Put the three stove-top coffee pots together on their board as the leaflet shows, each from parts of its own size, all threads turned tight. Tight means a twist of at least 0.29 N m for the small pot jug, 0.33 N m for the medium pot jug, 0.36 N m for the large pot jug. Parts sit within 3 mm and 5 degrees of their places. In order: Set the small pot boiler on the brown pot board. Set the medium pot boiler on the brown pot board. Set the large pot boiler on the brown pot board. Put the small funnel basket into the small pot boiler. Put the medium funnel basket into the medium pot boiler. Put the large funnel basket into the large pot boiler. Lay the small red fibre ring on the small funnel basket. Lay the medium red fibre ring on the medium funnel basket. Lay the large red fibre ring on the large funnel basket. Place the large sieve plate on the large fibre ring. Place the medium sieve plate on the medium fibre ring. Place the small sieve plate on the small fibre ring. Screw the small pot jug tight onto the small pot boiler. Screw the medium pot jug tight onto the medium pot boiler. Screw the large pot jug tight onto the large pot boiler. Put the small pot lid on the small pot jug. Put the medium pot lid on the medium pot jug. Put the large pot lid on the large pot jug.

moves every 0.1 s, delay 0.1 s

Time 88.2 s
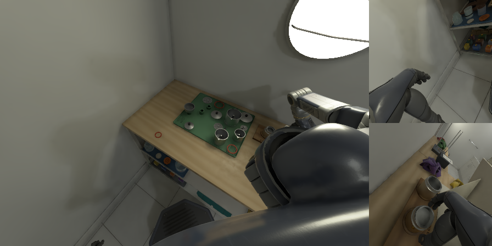C554 R644648339500600500575500434068t515505624i524588625m506588625r490540566l479539560e612563288 L404716217500600500550500413096t515512623i521394624m504394625r487393622l472396602e436601157

R498495500
R499491499
R500493499
R499497499
hold
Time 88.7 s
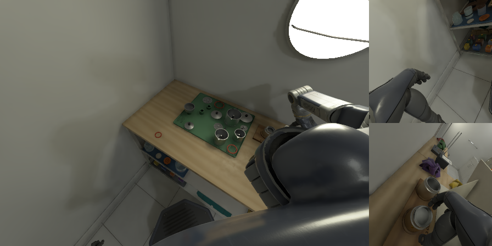C554 R643646340500600500575500434068t515505624i524588625m506588625r490540566l479539560e612562288 L404716217500600500550500413096t515512623i521394624m504394625r487393622l472396602e436601157

hold
R500500502500504500500
R500500504500509500500
R500501505500511500500
R500501505500510500500
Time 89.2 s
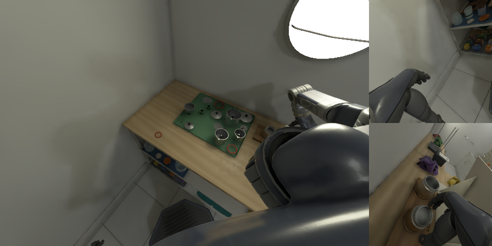C554 R643646341500600500569500428068t515505624i524588625m506588625r490540566l479539560e611563290 L404716217500600500550500413096t515512623i521394624m504394625r487393622l472396602e436601157

R500502502499507500500
R500503500
R501503498
R501502497
R501500496
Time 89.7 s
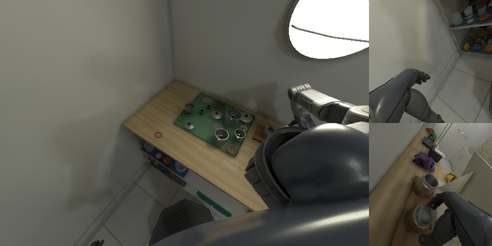C554 R644648342500600499563500422068t515505624i524588625m506588625r490540566l479539560e609566294 L404716217500600500550500413096t515512623i521394624m504394625r487393622l472396602e436601157

R502500496
R502500496
R502500496
hold
hold
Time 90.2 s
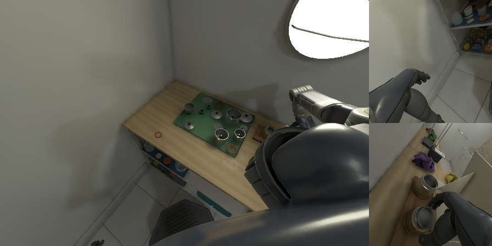C554 R645649340500600499563500423068t515505624i524588625m506588625r490540566l479539560e610566292 L404716217500600500550500413096t515512623i521394624m504394625r487393622l472396602e436601157

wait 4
R499499500
hold
hold
R499499499
R499499499501499500500
R499497499501497500500
R498495499500493500500
